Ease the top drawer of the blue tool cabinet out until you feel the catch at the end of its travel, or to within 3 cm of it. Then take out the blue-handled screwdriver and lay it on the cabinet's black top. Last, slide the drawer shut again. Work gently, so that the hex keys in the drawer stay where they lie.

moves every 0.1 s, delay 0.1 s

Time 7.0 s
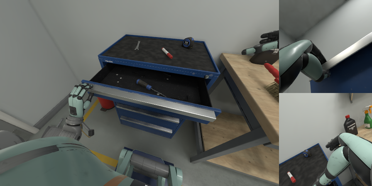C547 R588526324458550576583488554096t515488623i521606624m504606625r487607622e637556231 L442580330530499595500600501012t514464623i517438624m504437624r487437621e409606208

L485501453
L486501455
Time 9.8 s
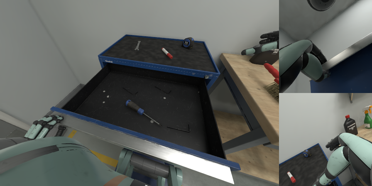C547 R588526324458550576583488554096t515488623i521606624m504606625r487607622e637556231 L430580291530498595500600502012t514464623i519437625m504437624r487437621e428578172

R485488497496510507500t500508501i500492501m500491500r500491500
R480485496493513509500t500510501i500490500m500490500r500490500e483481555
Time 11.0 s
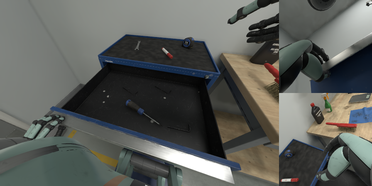C547 R565512322480562576595533499054t515512625i521582625m504582625r488582622e621505256 L429579291530498595501600502012t515464623i526438625m505437624r487437621e428578172

R469492495488521515500e463463511
R469497495488521515500e464469509
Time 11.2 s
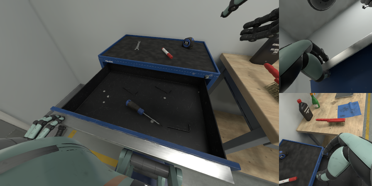C547 R559510321485566573589541481054t515512625i521581626m504582625r488582622e613493257 L430580291530498595501600502012t515464623i525437625m505437624r487436621e428578172

R469500495488521515500e464470505 Li496522490
R468504495488521515500e465473503 L500501498498500501500
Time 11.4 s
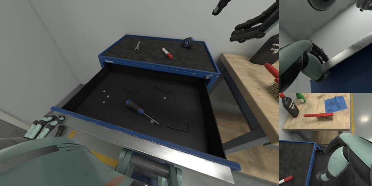C547 R552510320489571569579549463054t515512625i521581626m504582625r488582622e605485258 L429580291530498595501600502012t515464623i524437625m505437624r487436621e428578172

R469507495488521515500e466478503
R470512495488521515500e469484505 L501501498
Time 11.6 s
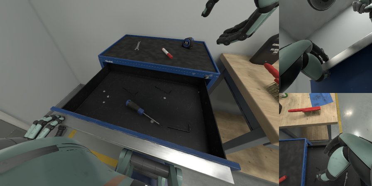C547 R546512320491576564566553447054t515512625i521581626m504582625r488582622e597478258 L429580291530498595501600502012t515464623i525437625m505437624r487436621e428578172

R470516495488521516500e476496513
R469520496489521516500
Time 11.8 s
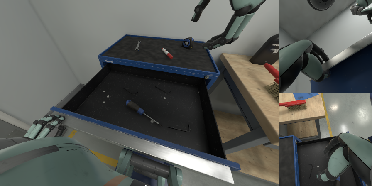C547 R539515319492581559551554433054t515512625i521581626m504582625r488582622e591474257 L430580291530498596501600502012t515464623i525437625m505437624r487436621e428578172

R470525496488521516500
R470529496488520516500
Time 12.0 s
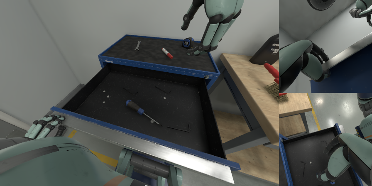C547 R532520319492584553532553421054t515512625i521581626m504582625r488582622e587474260 L430580291530498595501600502012t515464623i525437625m505437624r487436621e428578172

R471532496488520515500
R471535496488521515500 Lt505464481i495523490
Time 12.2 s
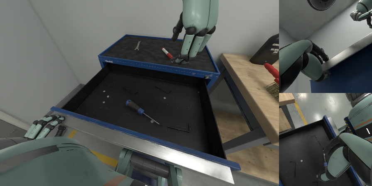C547 R526526318489588547514548413054t515512625i521581626m504582625r488582622e585477265 L429580291530498595501600502012t515464623i525437625m505437624r487436621e428578172

R471538495489521515500
R471542495489521516500
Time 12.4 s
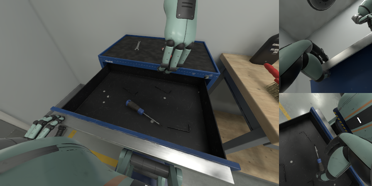C547 R519534317487591540494540408054t515512625i521581626m504582625r488582622e585480269 L430580291530498595501600502012t515464623i523437625m504437624r487436621e428578172

R470544495488520516500 Lt505465481i497525489r501507498
R471547495488520516500
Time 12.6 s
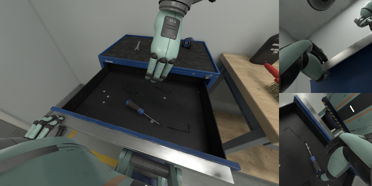C547 R513543317482592535476531408054t515512625i521581626m504582625r488582622e587485273 L430580291530498595500600502012t515464623i522437625m504437624r487436621e428578172

R472547495489520515500
R475542495490518514500 Lt505464481i492522490
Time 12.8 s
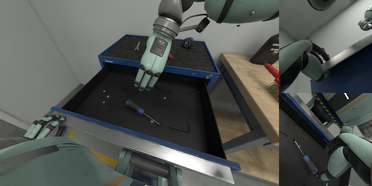C547 R506553316477593530459519411054t515512625i521581626m504582625r488582622e588492277 L429580291530498595501600502012t516464623i529438625m505437624r488437621e428578172

R479536495492515512500
R485526495495511509500
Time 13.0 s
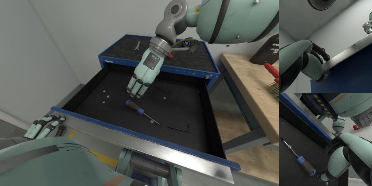C547 R501562316472592526446508416054t515512625i521581626m504582625r488582622e590498280 L429580291530498595501600501012t515464623i526438625m505437624r488437621e428578172

R491516496497507506500 L500501498i495524489
R495507497
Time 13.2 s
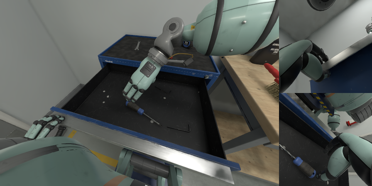C547 R498567315469592525440502420054t515512625i521581626m504582625r488582622e591503282 L430580291530498595500600502012t515464623i524437625m504437624r487437621e428578172

R498502498
Li497525489r501507498
